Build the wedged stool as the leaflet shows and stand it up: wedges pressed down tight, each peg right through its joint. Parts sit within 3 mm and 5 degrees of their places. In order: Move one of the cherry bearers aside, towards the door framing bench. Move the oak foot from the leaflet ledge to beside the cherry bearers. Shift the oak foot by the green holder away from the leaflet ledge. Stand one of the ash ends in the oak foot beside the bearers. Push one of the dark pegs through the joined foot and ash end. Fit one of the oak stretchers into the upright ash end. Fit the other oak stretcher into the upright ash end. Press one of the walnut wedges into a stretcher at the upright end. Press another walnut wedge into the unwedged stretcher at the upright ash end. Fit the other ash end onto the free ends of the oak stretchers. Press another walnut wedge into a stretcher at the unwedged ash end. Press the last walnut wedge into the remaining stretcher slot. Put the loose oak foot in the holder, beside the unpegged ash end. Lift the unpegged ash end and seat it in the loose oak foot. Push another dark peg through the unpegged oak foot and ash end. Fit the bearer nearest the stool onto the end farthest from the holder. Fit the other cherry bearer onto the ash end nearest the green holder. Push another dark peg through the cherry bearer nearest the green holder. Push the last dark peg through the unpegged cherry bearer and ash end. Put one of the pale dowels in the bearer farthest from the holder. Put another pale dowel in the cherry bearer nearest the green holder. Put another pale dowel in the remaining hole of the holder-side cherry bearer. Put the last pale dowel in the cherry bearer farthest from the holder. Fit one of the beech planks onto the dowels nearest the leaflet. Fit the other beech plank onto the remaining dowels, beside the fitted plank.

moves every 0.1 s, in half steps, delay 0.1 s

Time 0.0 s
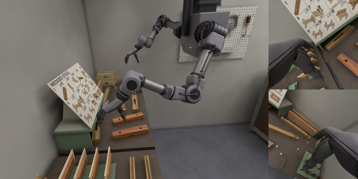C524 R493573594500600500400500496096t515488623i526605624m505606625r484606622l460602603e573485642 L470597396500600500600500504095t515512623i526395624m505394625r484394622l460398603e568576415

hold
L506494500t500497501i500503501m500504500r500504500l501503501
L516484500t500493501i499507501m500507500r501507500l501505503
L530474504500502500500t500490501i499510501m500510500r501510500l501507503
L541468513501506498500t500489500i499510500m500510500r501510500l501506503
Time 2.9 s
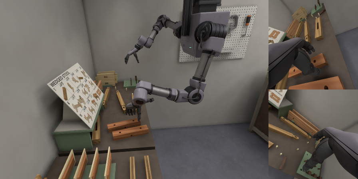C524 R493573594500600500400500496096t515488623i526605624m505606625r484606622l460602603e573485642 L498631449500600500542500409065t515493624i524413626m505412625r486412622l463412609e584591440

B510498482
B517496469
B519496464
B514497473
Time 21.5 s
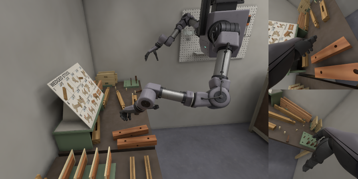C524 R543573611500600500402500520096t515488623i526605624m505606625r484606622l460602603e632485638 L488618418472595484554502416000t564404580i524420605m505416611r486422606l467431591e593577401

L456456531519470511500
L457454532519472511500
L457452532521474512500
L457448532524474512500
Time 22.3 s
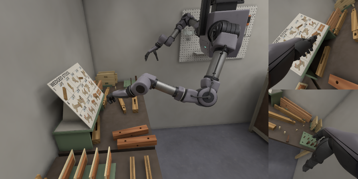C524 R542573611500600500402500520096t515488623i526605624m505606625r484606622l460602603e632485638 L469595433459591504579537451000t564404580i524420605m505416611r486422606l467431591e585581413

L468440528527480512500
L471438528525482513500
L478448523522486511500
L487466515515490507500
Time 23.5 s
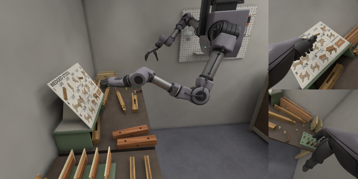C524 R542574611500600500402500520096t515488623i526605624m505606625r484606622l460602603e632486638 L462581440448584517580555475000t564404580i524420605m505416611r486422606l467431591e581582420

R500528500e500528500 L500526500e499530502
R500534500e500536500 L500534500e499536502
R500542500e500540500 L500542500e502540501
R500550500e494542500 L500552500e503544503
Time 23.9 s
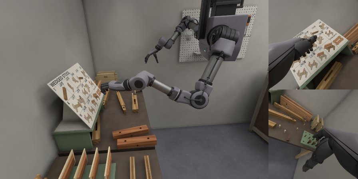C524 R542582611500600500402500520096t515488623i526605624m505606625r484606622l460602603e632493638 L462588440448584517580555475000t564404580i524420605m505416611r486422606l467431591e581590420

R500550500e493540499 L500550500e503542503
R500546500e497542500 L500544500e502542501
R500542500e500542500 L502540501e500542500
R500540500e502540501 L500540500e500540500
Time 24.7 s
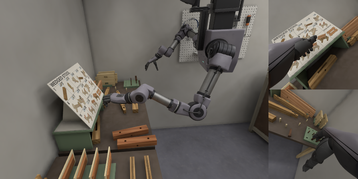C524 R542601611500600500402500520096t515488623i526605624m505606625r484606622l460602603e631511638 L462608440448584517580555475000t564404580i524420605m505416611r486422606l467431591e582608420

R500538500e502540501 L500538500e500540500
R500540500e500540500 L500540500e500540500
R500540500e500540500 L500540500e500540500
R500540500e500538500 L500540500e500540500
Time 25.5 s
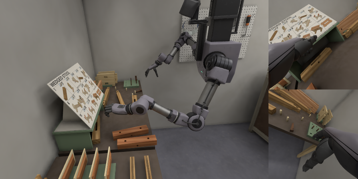C524 R542619611500600500402500520096t515488623i526605624m505606625r484606622l460602603e631529638 L462625440448584517580555475000t564404580i524420605m505416611r486422606l467431591e582626420

R500540500e500540500 L500540500e500540500
R500540500e500540500 L500540500e500540500
R500538500e500538500 L500538500e500540500
R500538500e500540500 L500538500e500540500
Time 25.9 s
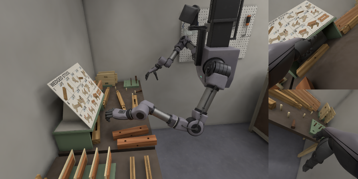C524 R543628611500600500402500520096t515488623i526605624m505606625r484606622l460602603e631538638 L462634440448584517580555475000t564404580i524420605m505416611r486422606l467431591e582635420

R500538500e500540500 L500540500e500540500
R500536500e503538500 L500534500e498538499
R500530500e506538500 L500528500e496538499
R500520500e506528500 L500520500e496528499
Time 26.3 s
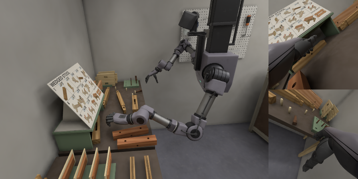C524 R543635611500600500402500520096t515488623i526605624m505606625r484606622l460602603e632547638 L462642440448584517580555475000t564404580i524420605m505416611r486422606l467431591e581643420

Re503514500 Le498514499
hold
R500502500
hold
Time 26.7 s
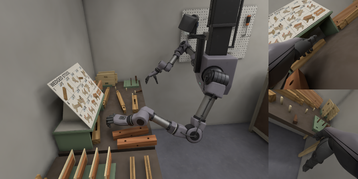C524 R542636611500600500402500520096t515488623i526605624m505606625r484606622l460602603e632548638 L462643440448584517580555475000t564404580i524420605m505416611r486422606l467431591e581645420

hold
L500502500
hold
L500502500
L498504499498498499500
hold
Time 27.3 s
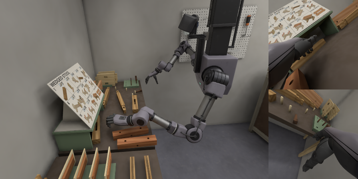C524 R543636611500600500402500520096t515488623i526605624m505606625r484606622l460602603e632548638 L462643440448584517580554475000t564404580i524420605m505416611r486422606l467431591e581645420

hold
hold
L490500502
L478500508
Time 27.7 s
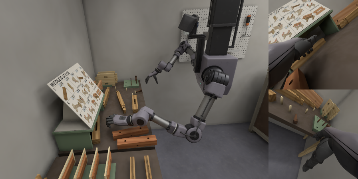C524 R543636611500600500402500520096t515488623i526605624m505606625r484606622l460602603e632548638 L461643440448584516580554475000t564404580i524420605m505416611r486422606l467431591e580645421

L463502513
L453502516
L450500516
L450500516499500502500
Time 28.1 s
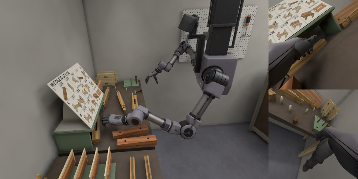C524 R543636611500600500402500520096t515488623i526605624m505606625r484606622l460602603e632548638 L451644443449584517580554475000t564404580i524420605m505416611r486422606l467431591e572642428

L450500516
L449502517
L449502517
L449500517
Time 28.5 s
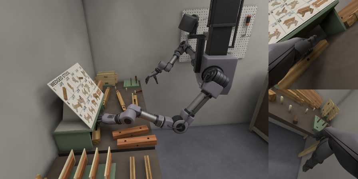C524 R543636611500600500402500520096t515488623i526605624m505606625r484606622l460602603e632548638 L440644447448584516580554474000t564404580i524420605m505416611r486422606l467431591e562637435

L449500514
L449500514
L449502514
L453504516
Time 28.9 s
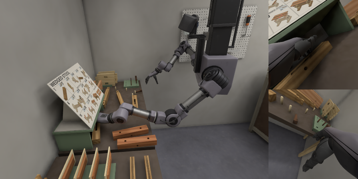C524 R542636611500600500402500520096t515488623i526605624m505606625r484606622l460602603e632548638 L428644450448584516580554474000t564404580i524420605m505416611r486422606l467431591e552627441

L467510511
L481520507
L493528502
L500526500
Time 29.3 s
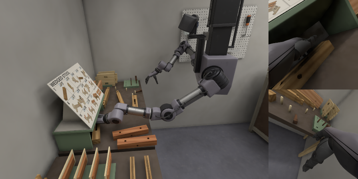C524 R543636611500600500402500520096t515488623i526605624m505606625r484606622l460602603e632548638 L423648452448584516580554474000t564404580i524420605m505416611r486422606l467431591e548622444

L512518502
L523508506
L535502508
L542502509
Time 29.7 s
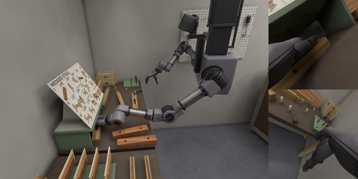C524 R542636611500600500402500520096t515488623i526605624m505606625r484606622l460602603e632548638 L428650453448584516580554475000t564404580i524420605m505416611r486422606l467431591e552628443

L545502509
R500500500 L544502510
L544500510
L544500510
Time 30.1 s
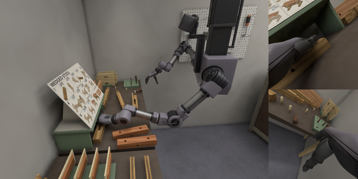C524 R542636611500600500402500520096t515488623i526605624m505606625r484606622l460602603e632548638 L437650455448584516580554475000t564404580i524419605m505416611r486422606l467431591e561637443

L545500509
L544502510l500501499
L544502510
L544500510
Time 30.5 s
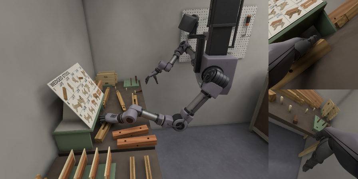C524 R542636611500600500402500520096t515488623i526605624m505606625r484606622l460602603e632548638 L447650457448584516580554475000t564404580i524420605m505416611r486422606l467431591e570643442

L542500509l500501500
L544500510
L544502510
L542502509l500501500
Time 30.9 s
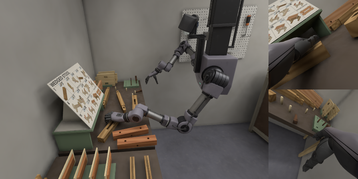C524 R542636611500600500402500520096t515488623i526605624m505606625r484606622l460602603e632548638 L457650460448584516580554474000t564404580i524420605m505416611r486422606l467432591e578648443

L540500508
L536500510
L519498508
L503494505
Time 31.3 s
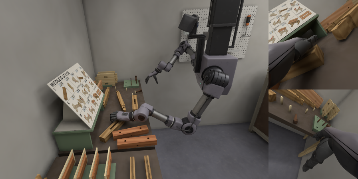C524 R543636611500600500402500520096t515488623i526605624m505606625r484606622l460602603e632548638 L464650462448584516580554474000t564404580i524420605m505416611r486422606l467432591e584651444

L493482502
L493472502
L496470502l500499500
L499474502
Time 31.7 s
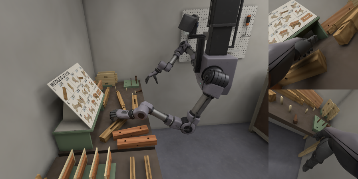C524 R542636611500600500402500520096t515488623i526605624m505606625r484606622l460602603e632548638 L463645462448584516580554475000t564404580i524420605m505416611r486422606l467432591e581650445

L500486500
hold
hold
L501492498
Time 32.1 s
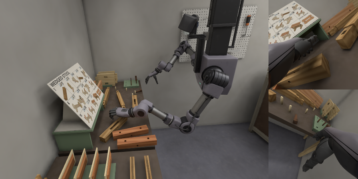C524 R542636611500600500402500520096t515488623i526605624m505606625r484606622l460602603e632548638 L463643462448584516580554475000t564404580i524420605m505416611r486422606l467432591e580649445

L505482497
L509464495
L514450493
L516442493
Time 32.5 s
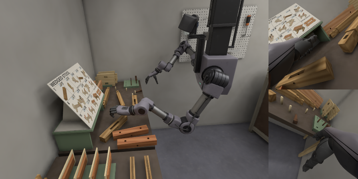C524 R542636611500600500402500520096t515488623i526605624m505606625r484606622l460602603e632548638 L465636461448584516580554475000t564404580i524420605m505416611r486422606l467431591e579649443

L518442491
L512458495
L508472496
L504486498
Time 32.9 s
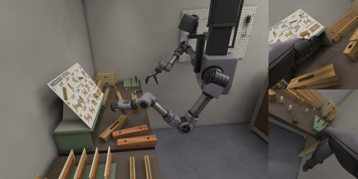C524 R542636611500600500402500520096t515488623i526605624m505606625r484606622l460602603e632548638 L468627460448584516580554475000t564404580i524420605m505416611r486422606l467431591e577647442

hold
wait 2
Lt502503501i500499502
Lt511521514i500494511m500497503r500499502l500500501
Lt507553533i501483518m500491509r500493508l499495507
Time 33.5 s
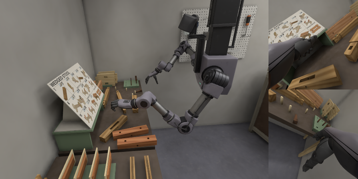C524 R542636611500600500402500520096t515488623i526605624m505606625r484606622l460602603e632548638 L468626460448584516580554475000t565406581i524419607m505416611r486422606l467431591e576647442

Lt479580542i502477515m500485512r499482514l497484514
Lt443585529i501485507m500486509r498480512l494472511
Lt451555512i500497501r499484507l495476504
Lt468529498i500499500m500493502
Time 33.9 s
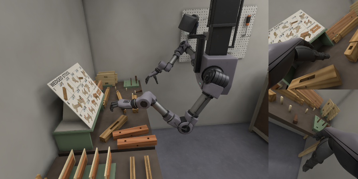C524 R542636611500600500402500520096t515488623i526605624m505606625r484606622l460602603e632548638 L468626460448584516580554474082t536495626i526395625m505399624r485401621l462407606e576647442

Lt487511497r500495500
hold
Lt497495501i499505501m500504500r500501500l500499500
Lt499489501i499509501m500508500r501506500l500502501
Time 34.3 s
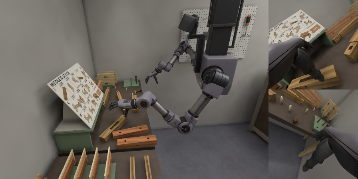C524 R542636611500600500402500520096t515488623i526605624m505606625r484606622l460602603e632548638 L468626460448584516580554475095t515512623i526394624m505393625r484394621l461400604e576647442

Lt500489501i499511501m500510500r501509500l501505503
Lt500490500i499510500m500510500r501510500l501507503
Lt500495500i500505500m500511500r501511500l501506503
Lt500495500i500504500m500505500r500505500l501506503
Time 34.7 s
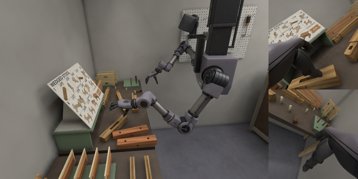C524 R542636611500600500402500520096t515488623i526605624m505606625r484606622l460602603e632548638 L468626460448584516580554475076t515498624i525408625m505406625r485406622l462405607e576647442

Lt500496500i500504500m500505500r500505500l501506502
Lt500493500m500501500
Lt500499500i500501500m500501500r500501500
Lt500498500i500502500m500501500r500501500
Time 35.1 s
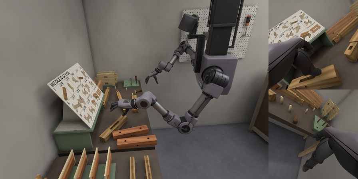C524 R542636611500600500402500520096t515488623i526605624m505606625r484606622l460602603e632548638 L468626460448584516580554475065t515492624i524412625m505412625r486412622l463412609e576647442

Lt500502500i500501500
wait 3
R500492500e500492500 L500494500e501494498
R500482500e500482500 L500482500e501482498
R500470500e500470500 L500470500e501470498
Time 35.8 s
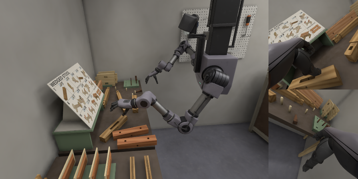C524 R542634611500600500402500520096t515488623i526605624m505606625r484606622l460602603e632547638 L468624460448584516580554475065t515494624i524413625m505412625r486412622l463412609e576646441

R500460500e502462501 L500460500e500462500
R500450500e504458501 L500450500e497456500
R500450500e506458500 L500448500e494456500
R500456500e503460500 L499454502e497458500
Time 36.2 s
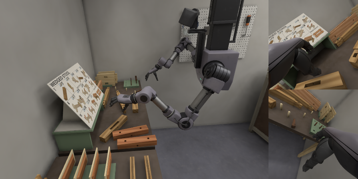C524 R542624611500600500402500520096t515488623i526605624m505606625r484606622l460602603e633538638 L468614460448584516580554475065t515494624i524413625m505412625r486412622l463412609e576636442

R500460500e500460500 L500460500e500460500
R500460500e500460500 L500460500e501460498
R500460500e500460500 L500462500e503460500
R500462500e500460500 L500462500e503460500
